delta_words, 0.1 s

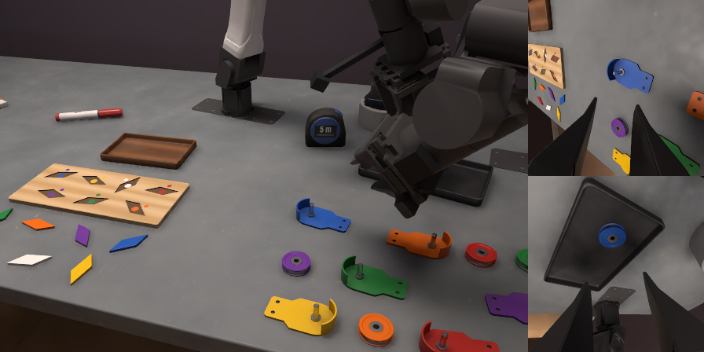R 203 306 655, 42 90 9, -20 -1 98, 54. L 125 303 492, -60 72 34, 63 69 -36, 38. Camera 400, -1 53 85, 100 3 0

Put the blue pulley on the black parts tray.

done
